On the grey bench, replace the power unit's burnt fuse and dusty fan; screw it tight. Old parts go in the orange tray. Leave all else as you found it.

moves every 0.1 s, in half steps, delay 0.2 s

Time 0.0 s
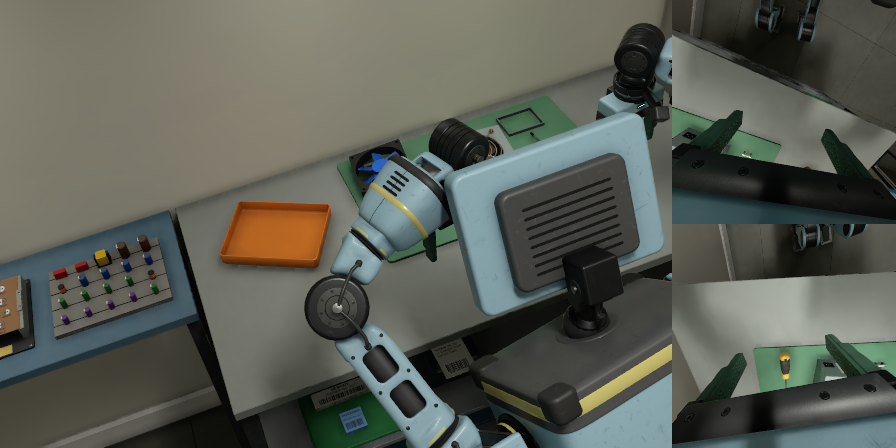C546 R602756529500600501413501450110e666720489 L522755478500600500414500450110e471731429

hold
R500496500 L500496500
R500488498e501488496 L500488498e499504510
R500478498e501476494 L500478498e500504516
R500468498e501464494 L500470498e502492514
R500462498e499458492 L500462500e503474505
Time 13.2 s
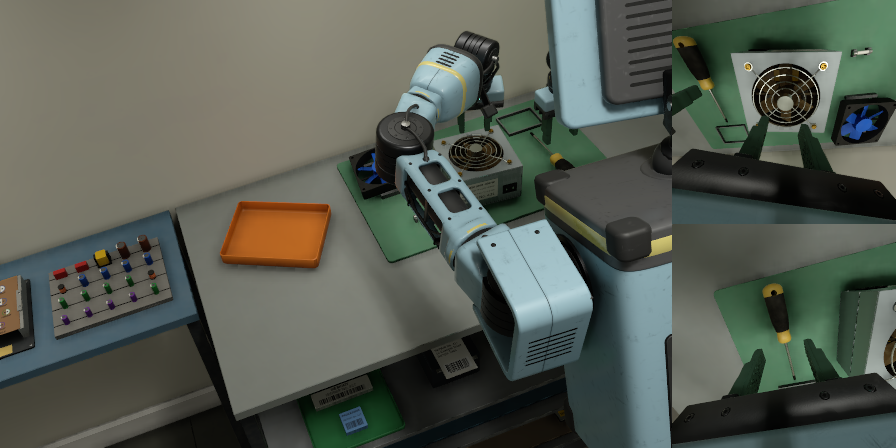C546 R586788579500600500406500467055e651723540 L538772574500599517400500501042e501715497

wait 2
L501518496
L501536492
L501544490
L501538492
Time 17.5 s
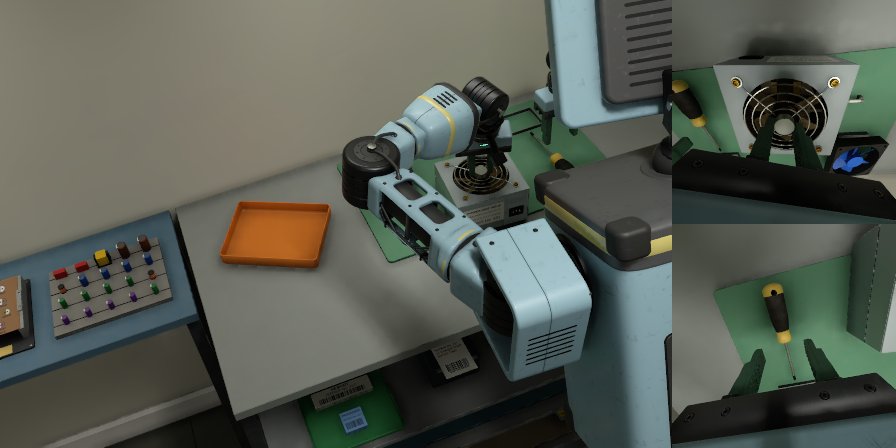C546 R586788579500600499406500467055e651723540 L539785554499598519400500498026e487719489

hold
hold
hold
L498504498498500500500
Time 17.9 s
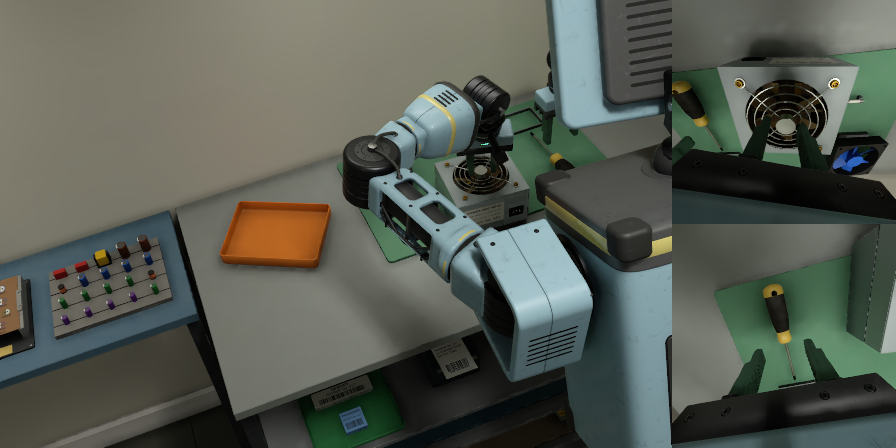C546 R586788579500600500406500467055e651723540 L540784553500598518400500498036e487719489

hold
hold
hold
R502522498
R505544495502502500500
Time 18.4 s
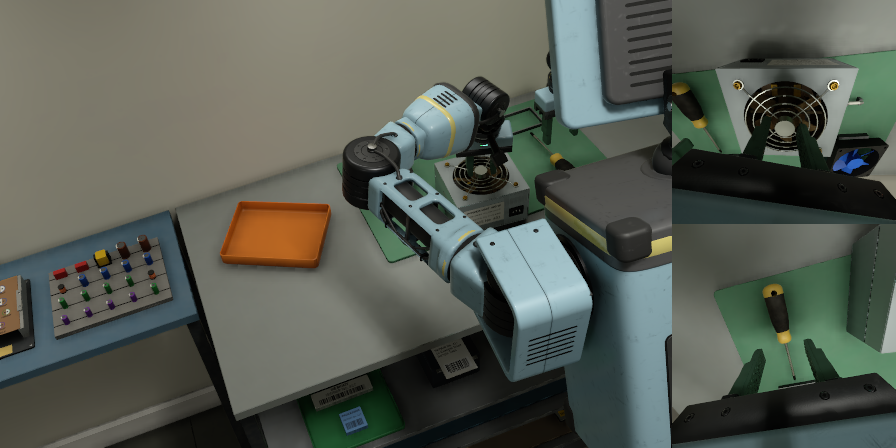C546 R586788579500600500406500467055e651724540 L540785553500598517400500498036e487719489

R505556493
R505554495
R503550494
R501542496
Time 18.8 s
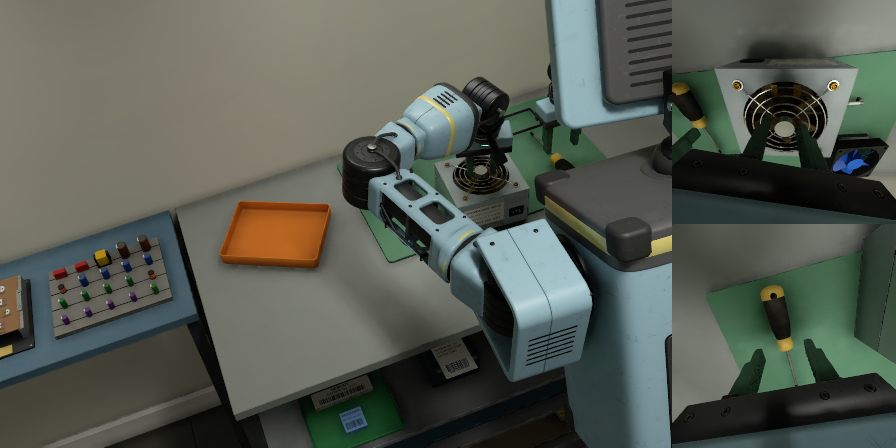C546 R587796578500600500405500468055e652728540 L540785553500598517400500498036e487720489

R500534500
R502530500
R500516500
hold
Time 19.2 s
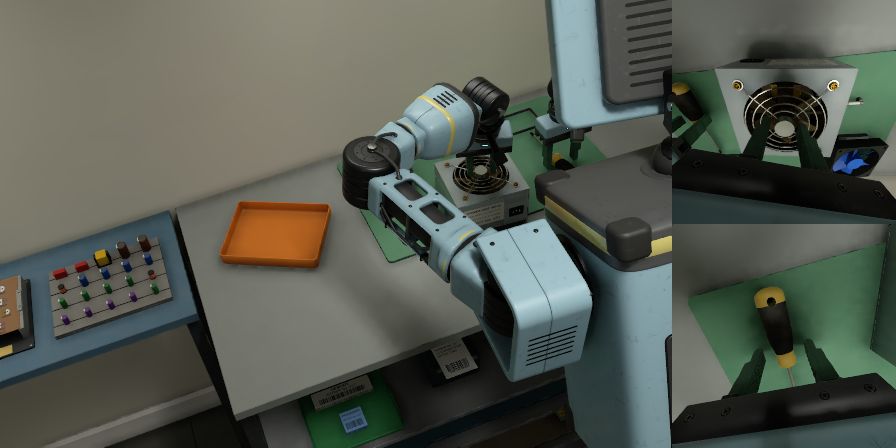C546 R587806577500600500405500468055e652733539 L540785553500598517400500498036e487719489

R500500500
R500500500500500500460
R500500500500500500460
R500500500500500500460
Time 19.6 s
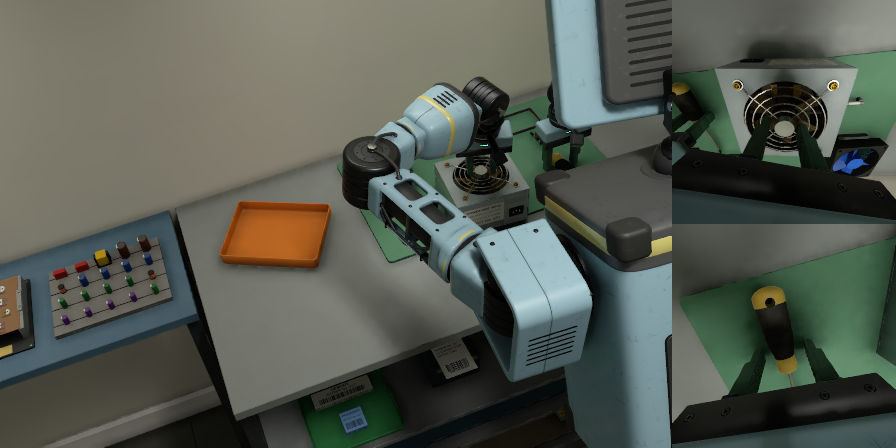C546 R587808577500600500405500468055e652734539 L540785553500598517400500498036e487719489

R500500500500500500465
hold
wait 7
R498470500498502500500e504478501 L500472500
R496438497498504502500e507462505 L498442500501498496500
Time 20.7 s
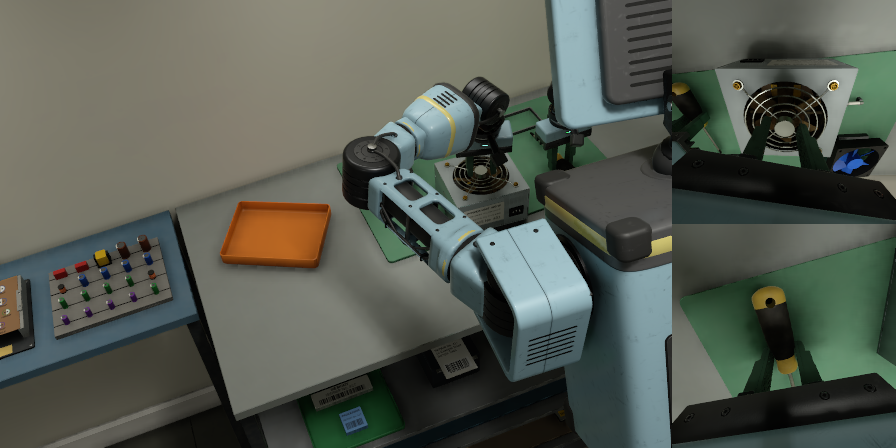C546 R587808577500600500405500468030e652734539 L540785553500598517400500498036e487719489

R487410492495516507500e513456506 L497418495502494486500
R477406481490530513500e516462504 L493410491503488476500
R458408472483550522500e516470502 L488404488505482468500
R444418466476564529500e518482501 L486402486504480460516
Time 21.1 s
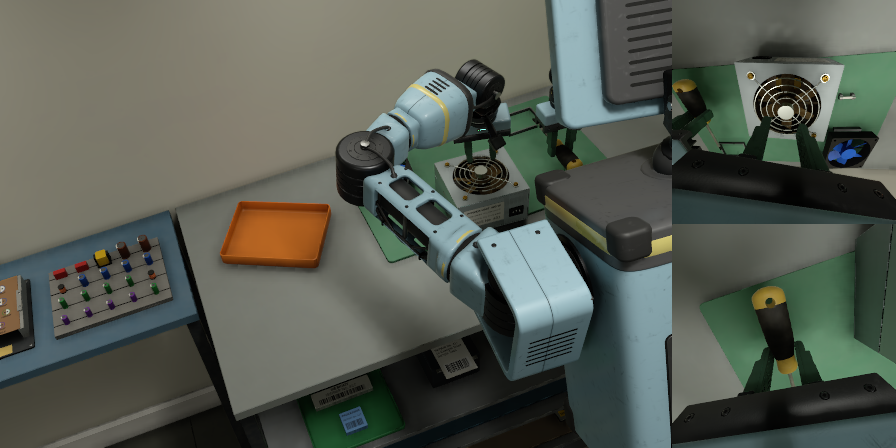C546 R585791575494600496402494480030e654726540 L539769552508598519401509494036e482714485

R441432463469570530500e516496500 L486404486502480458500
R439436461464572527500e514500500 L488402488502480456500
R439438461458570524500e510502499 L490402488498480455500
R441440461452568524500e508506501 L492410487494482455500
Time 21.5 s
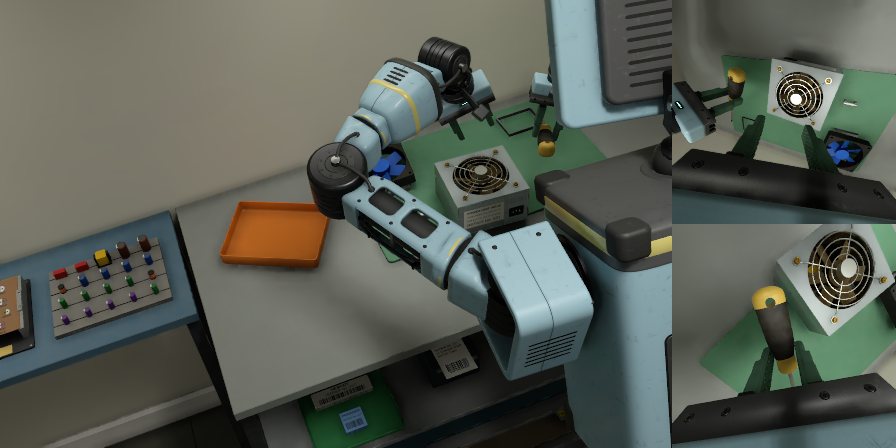C546 R574777569472595486407476526027e657724540 L536750549531592524408536481052e475711477

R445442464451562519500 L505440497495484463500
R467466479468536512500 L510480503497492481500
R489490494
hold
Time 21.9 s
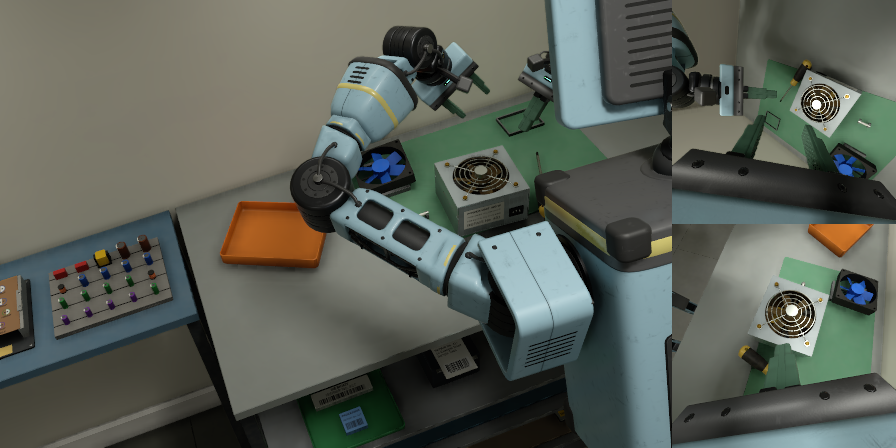C546 R561764561448582474434481573000e658724540 L536734548553580527426559469052e469711469

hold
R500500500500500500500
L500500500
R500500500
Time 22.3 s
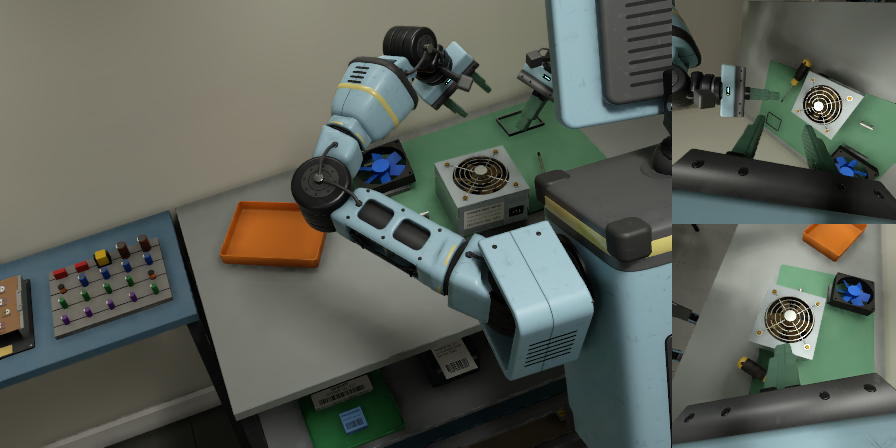C546 R561763561447581474435482574000e658725540 L536734548553580527426560469052e469712470

R502506498504496499540
R512526498515484494540
R527550496530470488540
R537574493541456480528
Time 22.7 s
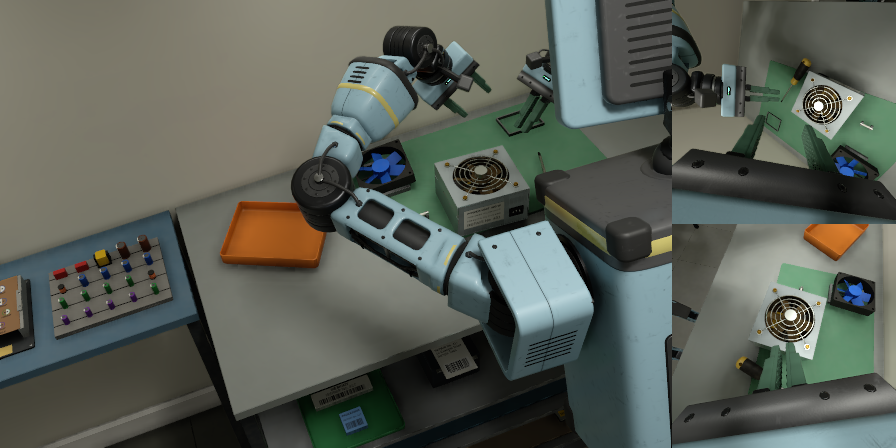C546 R561764560448582475433480572015e658725540 L536734548553580527426560469052e469712470

R546586492546446474500
R548590493545442470500e492498501
R545586494539442469500e488498500
R537570495528450472500e486502500
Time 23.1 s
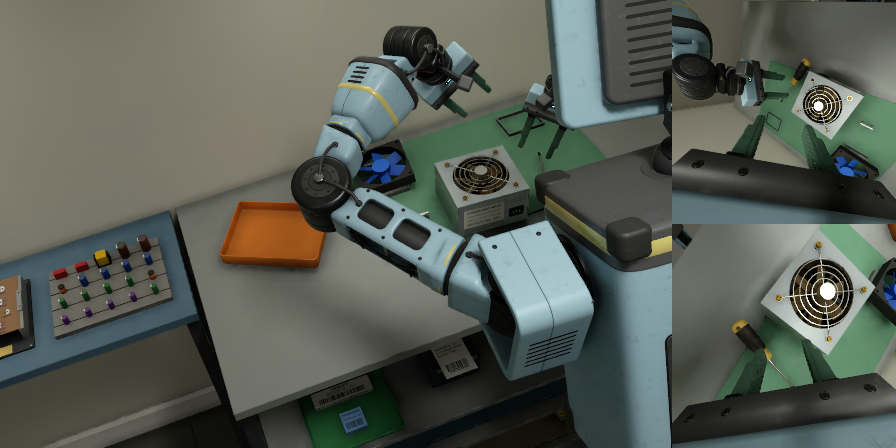C546 R571783559473596490408477531050e659726540 L536734548553580527426560469052e469712470

R527552496519464478500e486504500
R514526498510482489500
hold
R502500500500500500500
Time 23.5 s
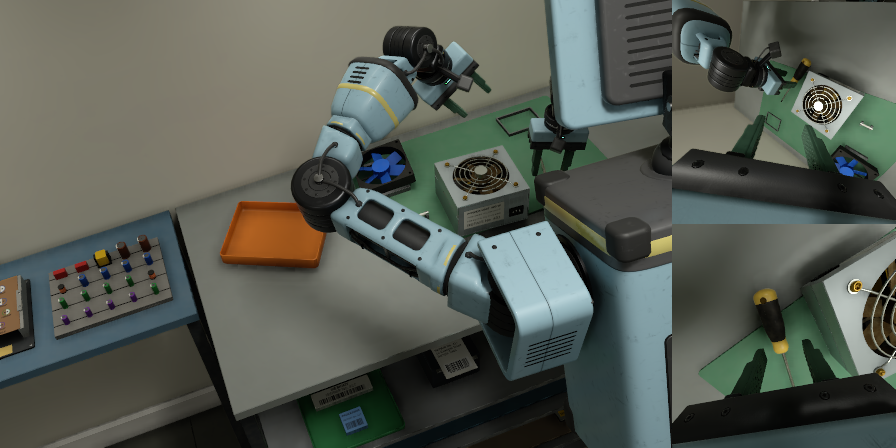C546 R577795558489599500401489502050e656726540 L536734548553580527426560469052e469712470

R500500500
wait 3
R500522498
R501542496
R503546496
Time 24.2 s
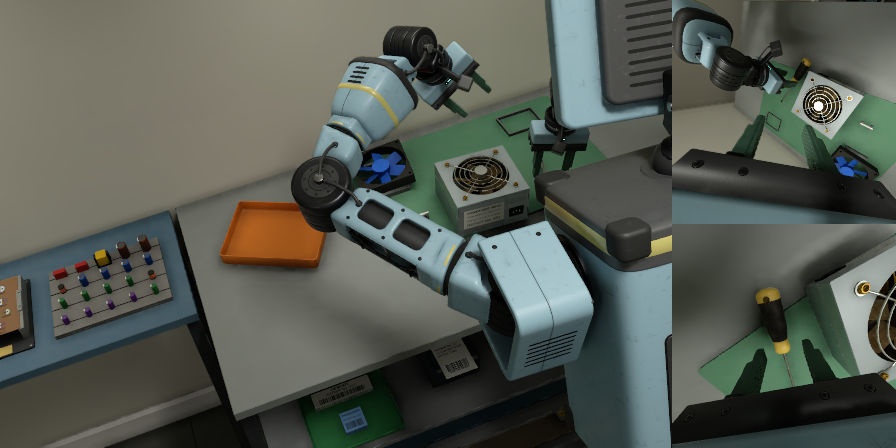C546 R577795558489599500401489501050e656726540 L536734548553580527426560469052e469712470

R502536498
R500532500
R498526500
R500516500
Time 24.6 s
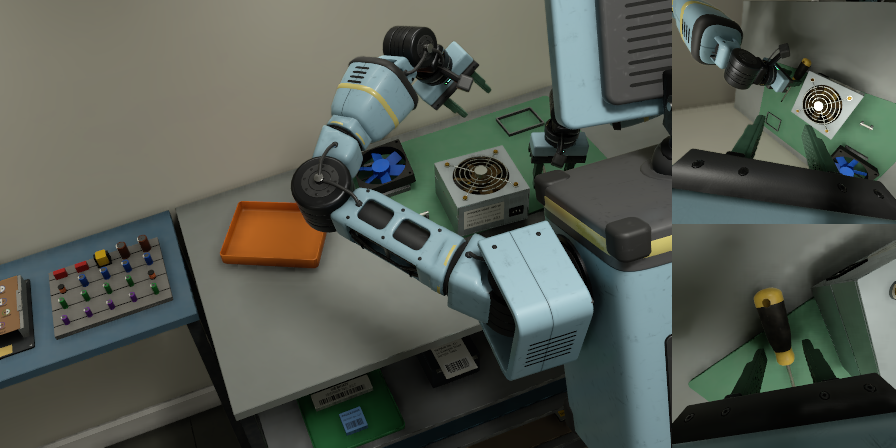C546 R578804557490599500401490502050e656731539 L536734548553580527426560469052e469712470

R502506500
hold
R500500500
R500500500500500500460
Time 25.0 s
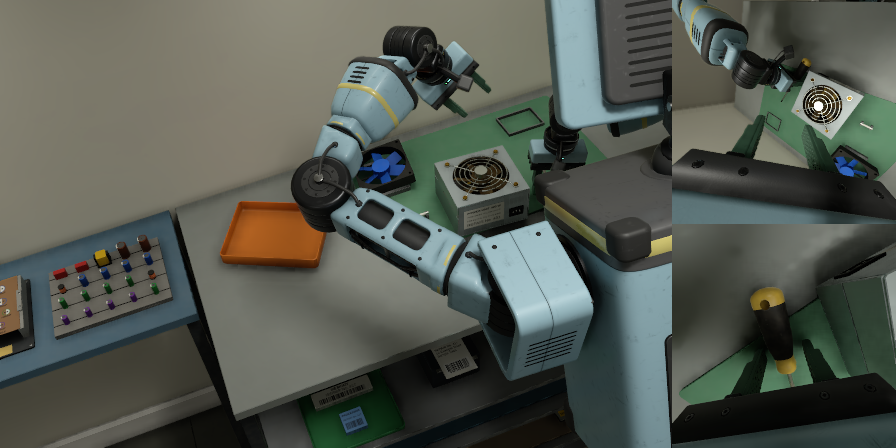C546 R577807557489599500401489501050e656734539 L536734548553580527426560469052e469712470

R500500500500500500460
R500500500500500500460
R500500500500500500468
hold
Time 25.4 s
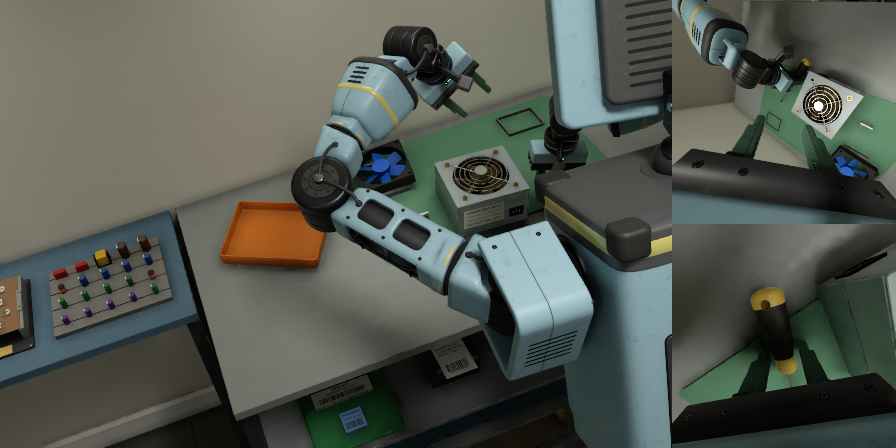C546 R577807557489599500401489501032e656734539 L536734548553580527426560469052e469712470

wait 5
R498468500 L495482495499498494500
R496434499498504502500e505462505 L495472493500494488500
R486408500493516507500e510452503 L506492501499496490500
R476400497486528514500e512462502 L523524509499498494500
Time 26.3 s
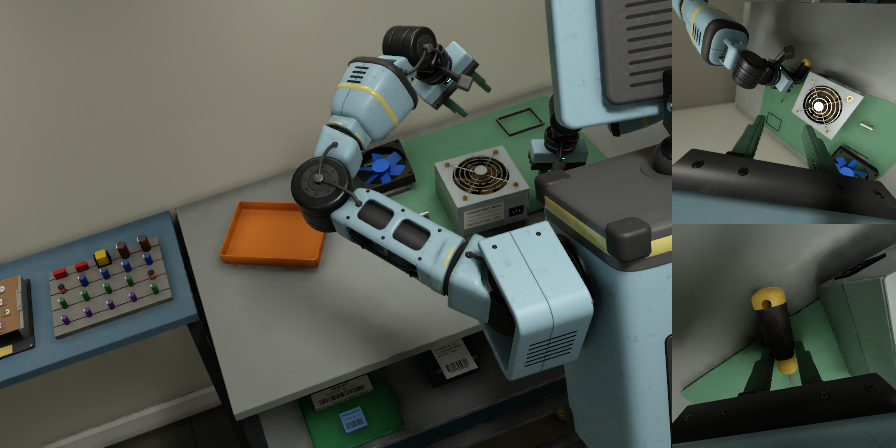C546 R577805557489599500401489501030e656733539 L536733548555579527427561468052e469712469

R464402497474546525500e512478502 L530536514
R452410497465560531500e514492500 L527534512
R446416496459564531500e506500501 L513518508
R444422496454562528500e502504500
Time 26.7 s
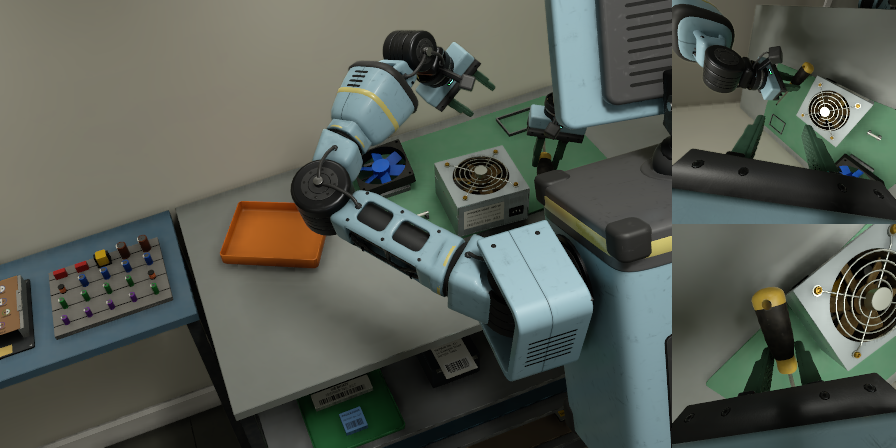C546 R572785556478597492405480525030e658725540 L540735549558576528431564466052e469714470

R444424496446560527500e498508500
R448424497444556524500 L500498500
R456434498449546519500
R466450499458534512500
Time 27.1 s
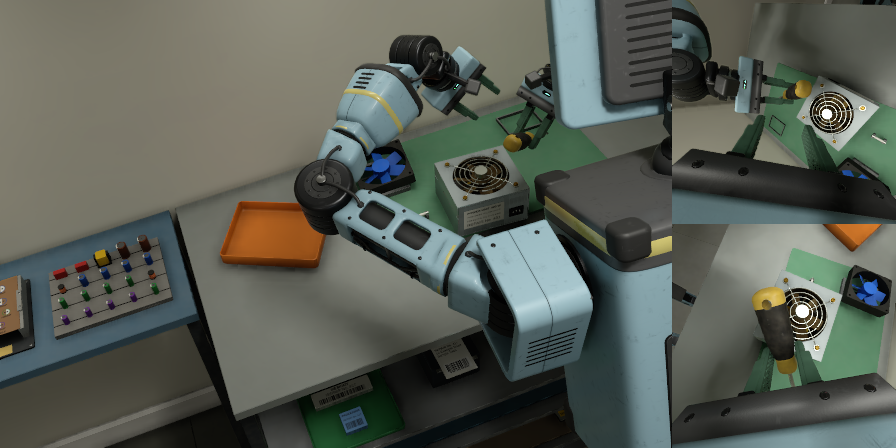C546 R560767556450584476433481572030e659725540 L541738550558576528431564466052e470715471

R480472499477518507500
R494492499493506503500
hold
hold
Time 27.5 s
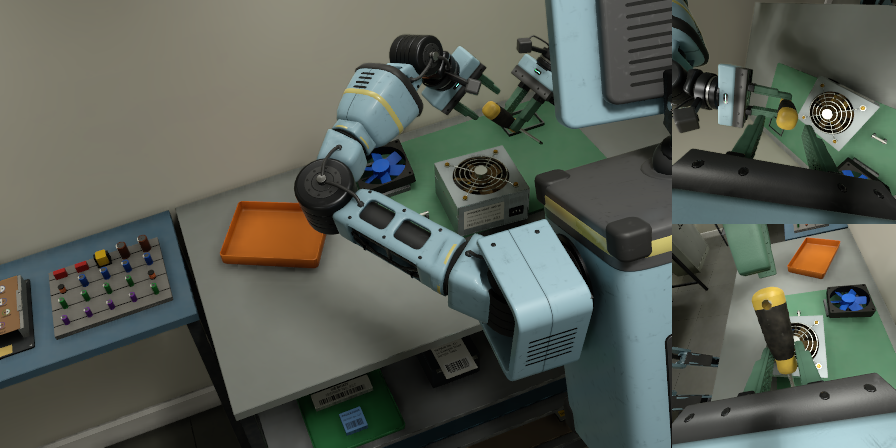C546 R553756556435569468456500590030e657727540 L541738550558576528431564466052e470715471

R500500500
hold
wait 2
L510516501
L518532503502500498500
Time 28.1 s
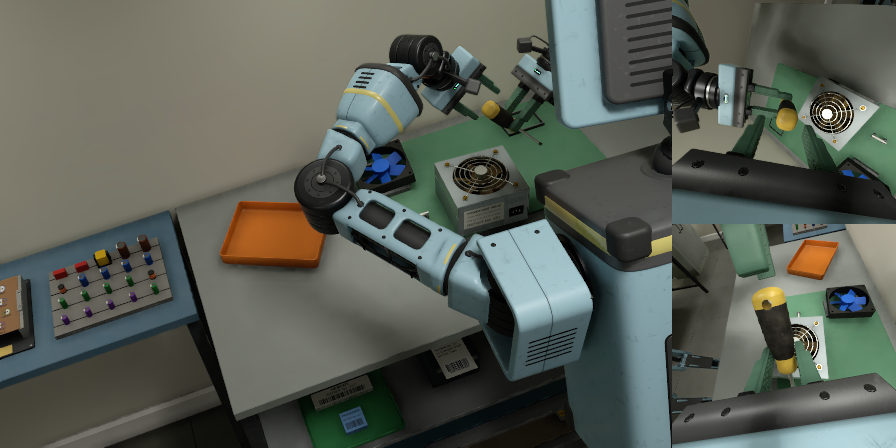C546 R553756556435569468456500590030e658727540 L541738550558576528431564466052e470715471

L523538505
L525534510
L527532512
L525530512
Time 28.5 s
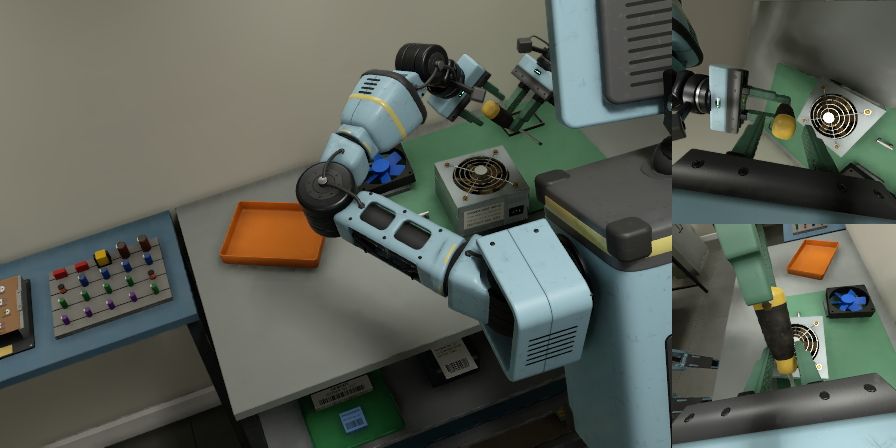C546 R553756556435569468456500590030e658727540 L544743551559576529432565467052e470717472

L523530511
L521528511
L513516506
hold
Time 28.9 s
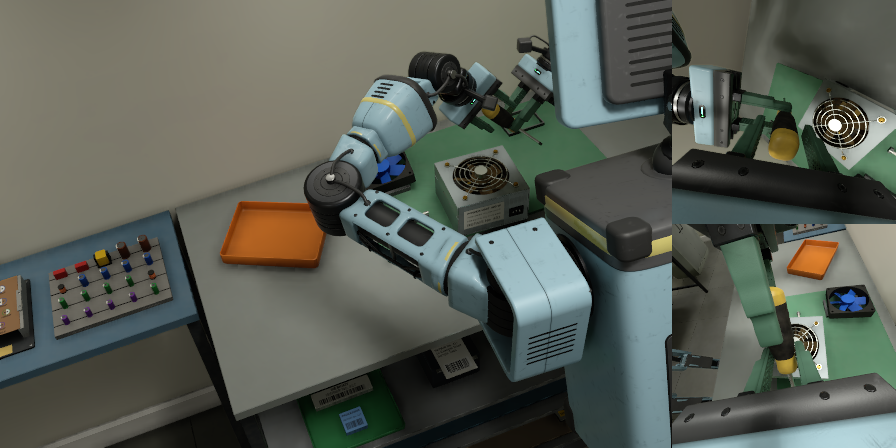C546 R553756556435569468456500590030e657727540 L551751553559576529432565467052e474721477

L500502500
L500502500500500500460
L500500500500500500460
L500498500500500500460
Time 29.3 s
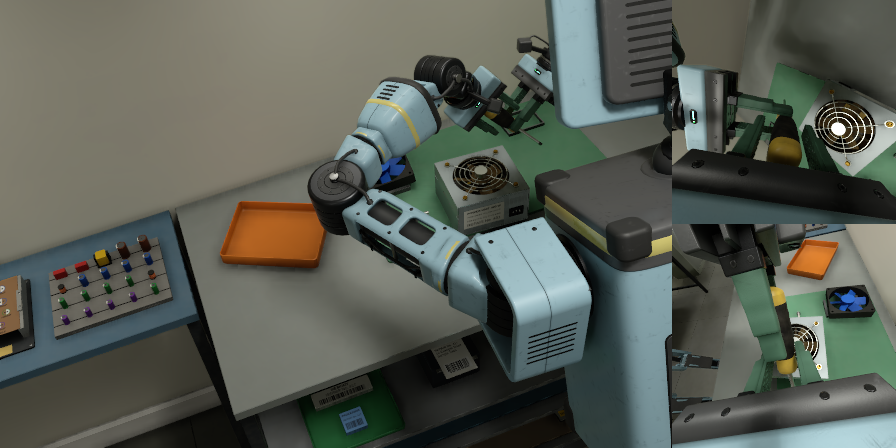C546 R553756556435569468456500590030e657727540 L552752554559576529432565467052e474721477

L500498500500500500465
hold
hold
hold
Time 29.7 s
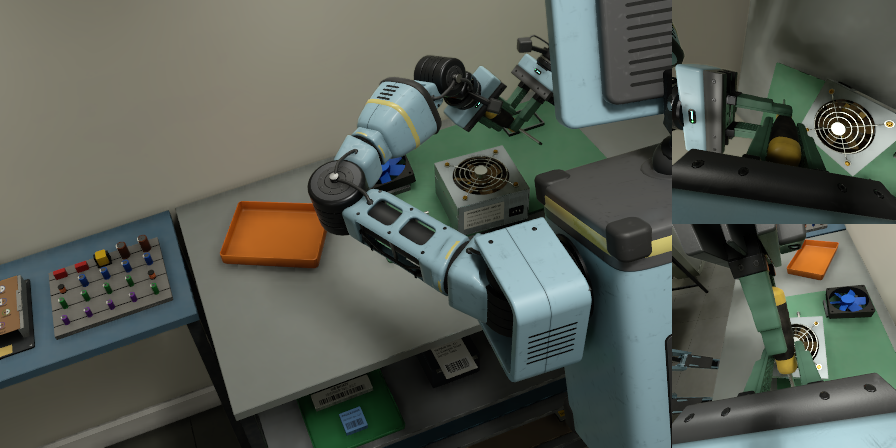C546 R553756556435569468456500590030e658727540 L552752554558576529432565467031e474721477

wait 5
R500500500500500500522
hold
hold
hold
hold
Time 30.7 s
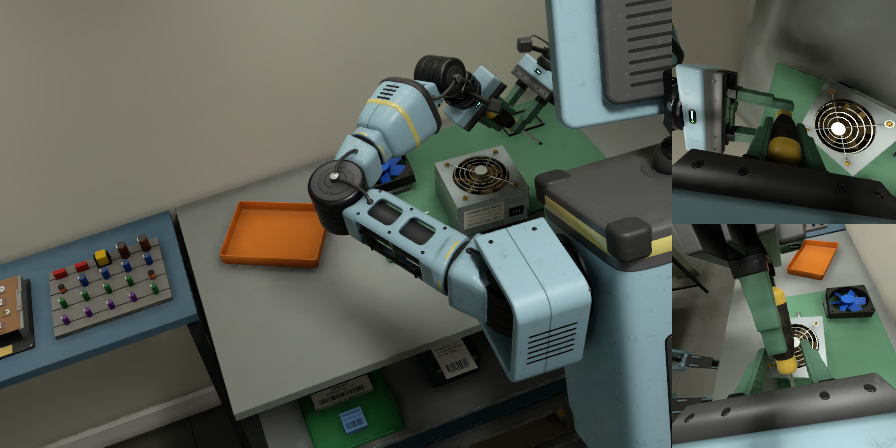C546 R553756556435569468456500590052e658727540 L552752554558576529432565467031e474721477

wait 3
R519480509
R540458518
R555442526502498500500
R559444529509490505500
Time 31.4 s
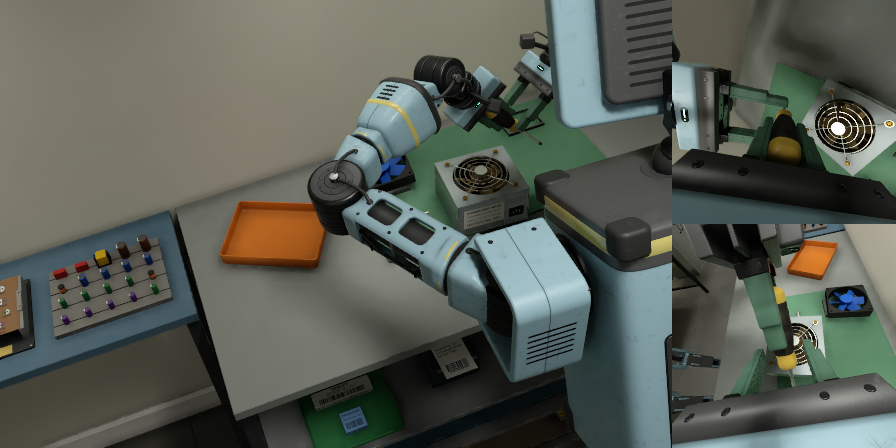C546 R556753557435569469456500590052e659726540 L551752554558576529432565467031e474721477

R545470525534468519500e533492499
R529502520558444531500 L496500497500502502500
R516522512570434536500 L486490488502512514500
R507528507574430537500 L471480478506524529500
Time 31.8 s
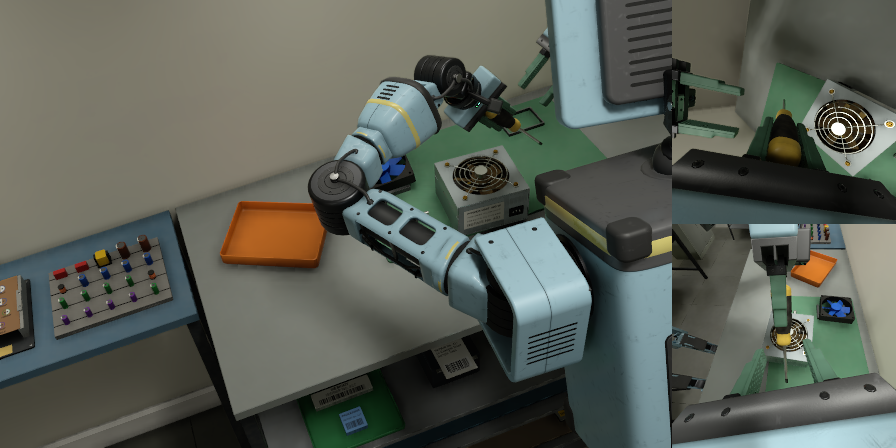C546 R567745563433568470439473574052e667724539 L551752554558576528431565467031e474721477

R505530505576430537500 L460474466508536542500e502452498
R506530503578430537460 L453474461505544547500e506444499
R506530503578432535460 L451474461503550549500
R506530501580432536460e515532492 L451480461499554550500
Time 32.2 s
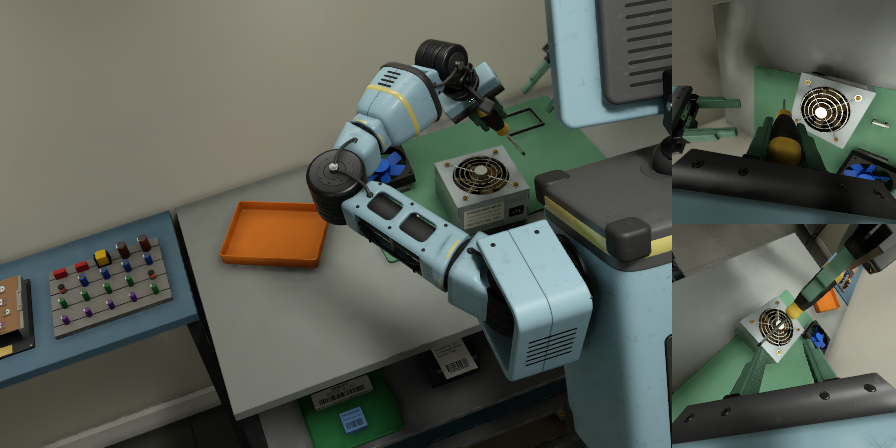C546 R569751564430566473430429509048e670733538 L543747547541589520410543490031e475712477

R506530499580434534467 L453486461495554548500
R508528497582436532500 L457490464492552543500
R509530495582436532500 L464494469489544535500
R507532493583434530500 L473498478490534527500
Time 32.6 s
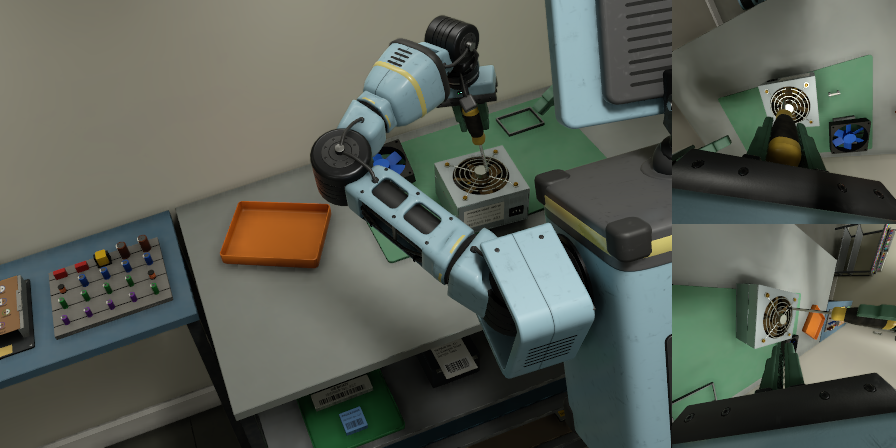C546 R570757564427564476457430443000e672739537 L534744540516599508404513523031e477705478

R499540492585436528500e514534488 L486500488494520515500
R486548486579440527500e506534489
R458556480556458518500
R433558476533476511500
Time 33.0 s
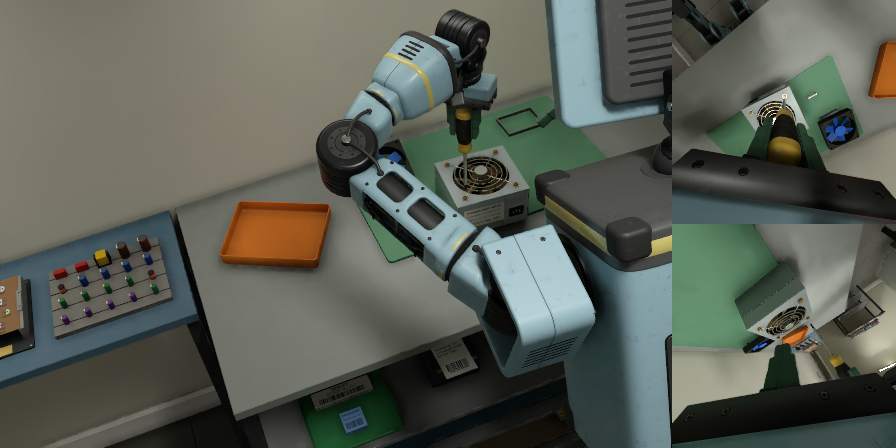C546 R571765563424561480507477403000e676747534 L529744536500600500410500543031e479702479

R430552478514490504500
R444538482504498501500
R469518492
R490506497
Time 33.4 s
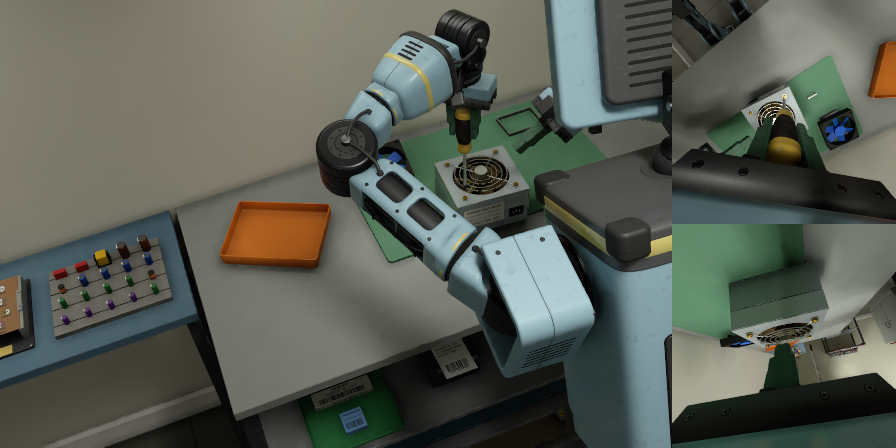C546 R558776558423560481524500403000e668754533 L529744536500600500409500542031e479702479

hold
hold
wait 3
R504516501 L498510498
R506532503 L499518496
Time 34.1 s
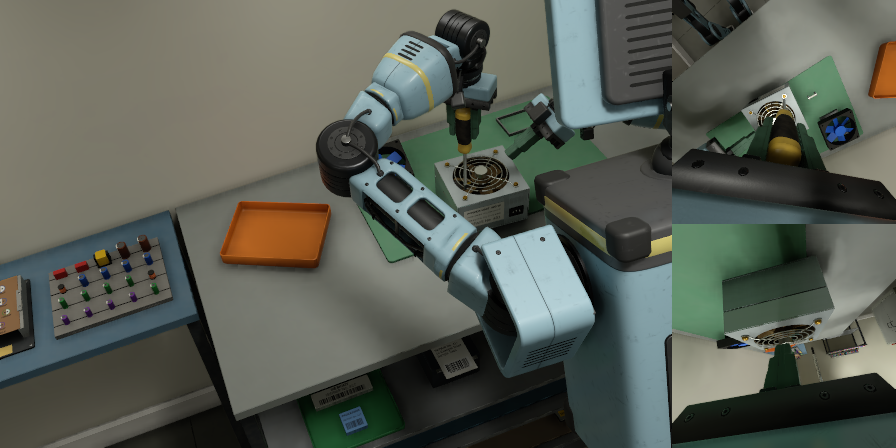C546 R555778557423560481524500403000e665756533 L529744536500600500409500542031e479702479

R504534503 L499520496
R502524500 L500514498
R500520498 L500514500
R500518500 L500512500
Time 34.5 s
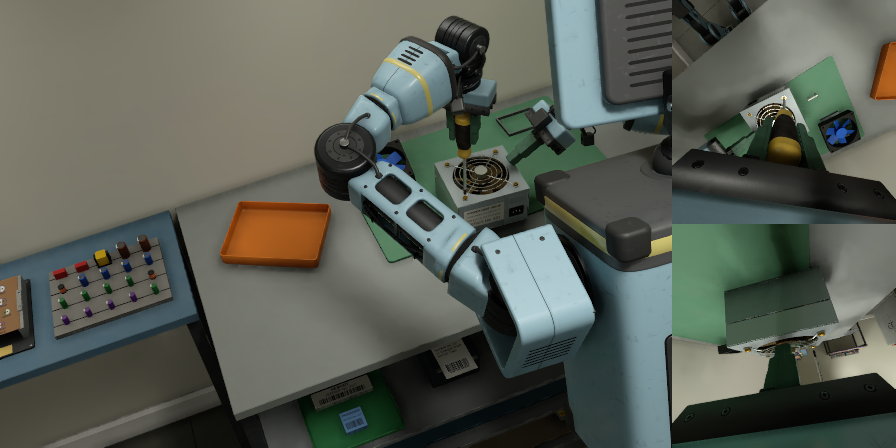C546 R556783558422560481523500403000e665758531 L529747535500600500409500542031e478704479

R500516500 L500508500
hold
hold
hold
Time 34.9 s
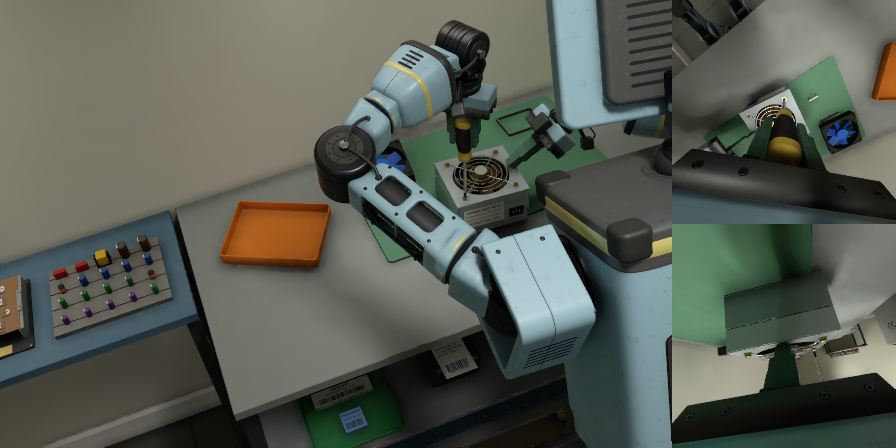C546 R556784557422559481523501403000e665759531 L529748535500600501409500542031e478705479

hold
hold
L500506502500492500500
L502506502498452500500e502494500
L502506502498410500500
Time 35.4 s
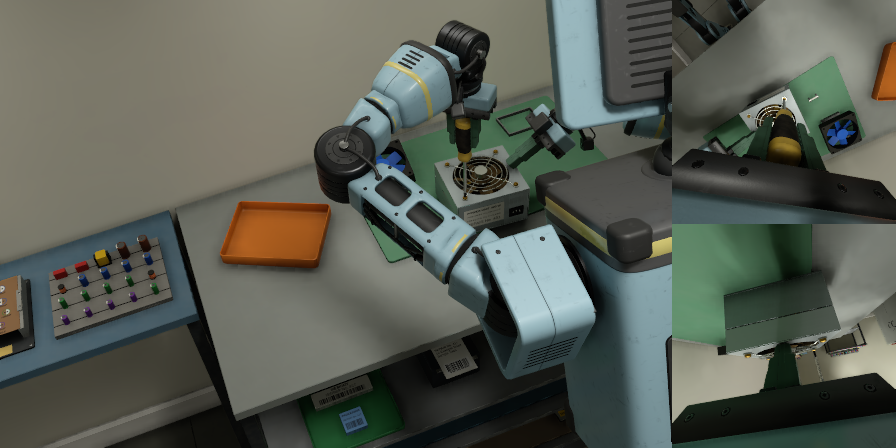C546 R556784558421559481523501403000e665760531 L529748535500600501409500542031e478705479

L504506503498388500500e502488498
L504506503498384500500
L501506504498384500500
L501504504498384500500e504484499
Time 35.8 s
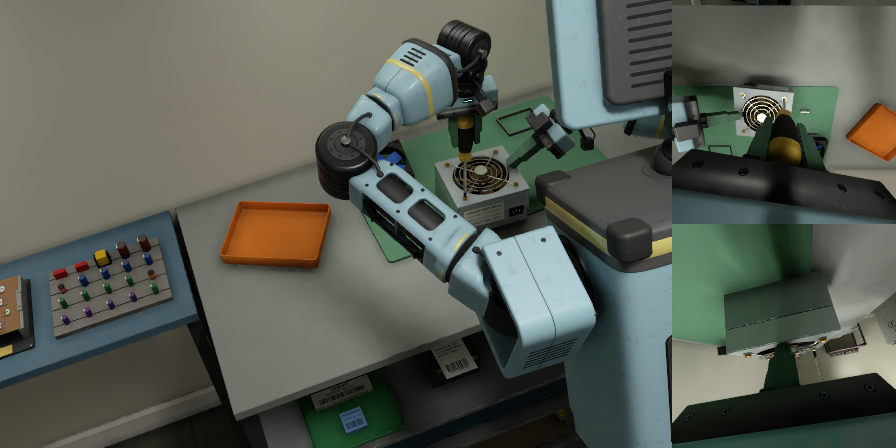C546 R556784558421559481523501403000e665760531 L530748535500600500406500467031e479702479

L499504504498384500500
L499504504498384500500
L499504504498384500500e504488501
L497504504498384500500
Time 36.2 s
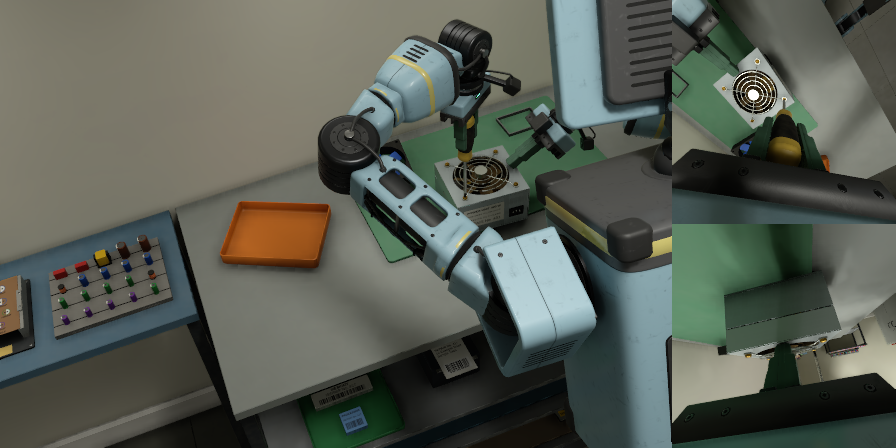C546 R556784558421559481523501403000e665759531 L530748536500600500455500411031e479700478

L497504504498384500500e505480495
L497504504498384500500
L498504502498386500500
L496504501498386500500
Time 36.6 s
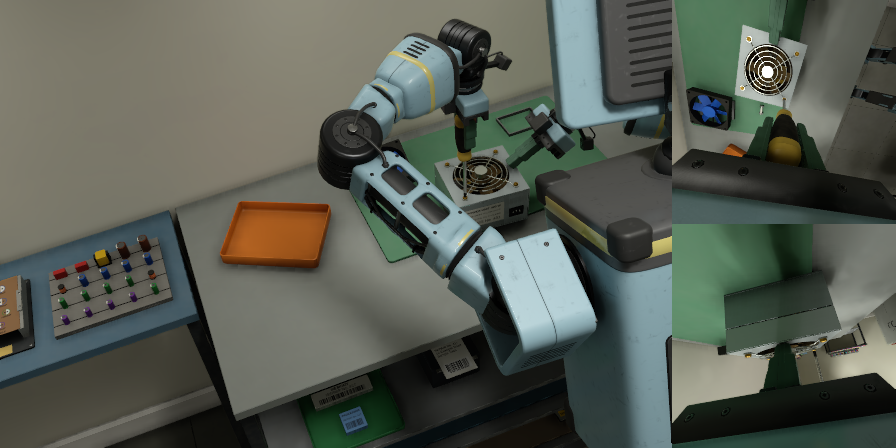C546 R556784558421559481523501403000e665759531 L530748537500600501549501413031e481695478

L496504501498384500500e505480495
L496504501498384500500
L496504499498384500500
L496504499498386500500
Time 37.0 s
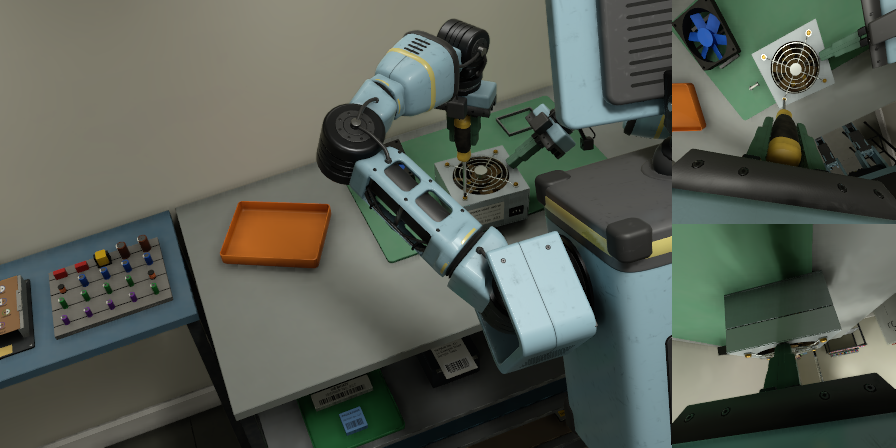C546 R556784558422559481523501403000e665759531 L529748537500600501595500470031e481693477

L498504498498386500500e507480495
L498504498498384500500
L498504498498384500500
L498504498498386498500e507478493
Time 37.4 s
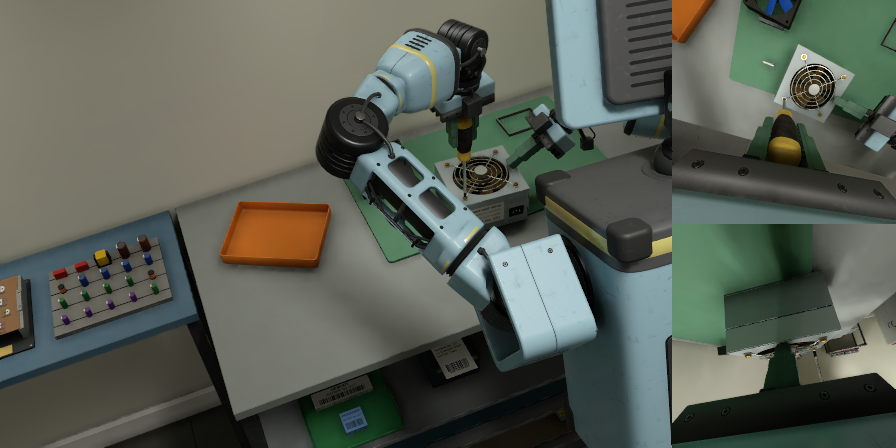C546 R556784558421559481523501403000e665759531 L529748536499600501578500562031e482688475

L501504496498386498500
L503504496498392500500
L502504498498434500500
L500504500498476500500
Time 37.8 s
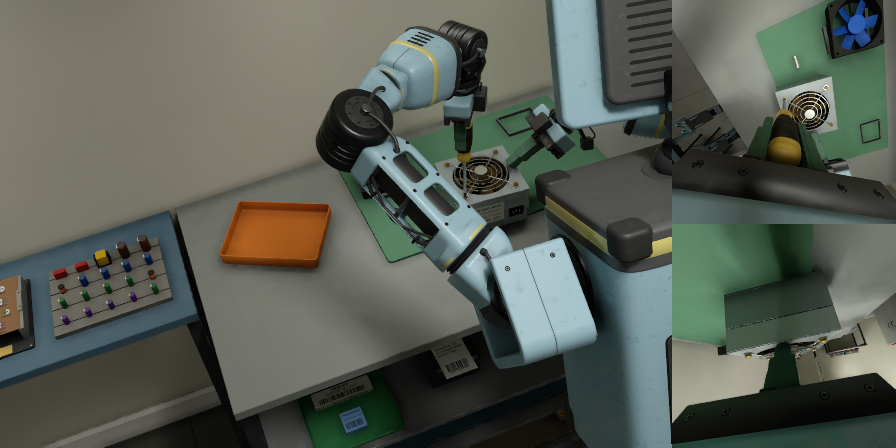C546 R556784558422559481523501403000e665759531 L528748536500600501515499599031e483684474

hold
hold
L500500502
L500494502498510500500
L500494502498550500500
